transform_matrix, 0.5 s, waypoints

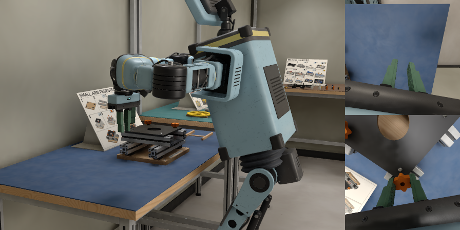R 472 74 169, 0 -1 -100, -77 64 0, 30. L 302 415 212, 0 0 -100, 23 97 0, 22. Base. Camera -474 1698 525, 41 -89 -17, -91 -42 1
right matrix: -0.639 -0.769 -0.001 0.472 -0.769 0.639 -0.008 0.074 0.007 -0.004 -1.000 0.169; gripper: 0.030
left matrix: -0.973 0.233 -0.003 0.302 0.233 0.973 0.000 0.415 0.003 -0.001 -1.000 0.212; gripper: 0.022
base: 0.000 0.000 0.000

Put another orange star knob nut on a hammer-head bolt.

right matrix: -0.646 -0.763 0.001 0.470 -0.763 0.646 -0.003 0.067 0.002 -0.002 -1.000 0.160; gripper: 0.000
left matrix: -0.973 0.233 -0.002 0.302 0.233 0.973 0.000 0.414 0.002 -0.001 -1.000 0.212
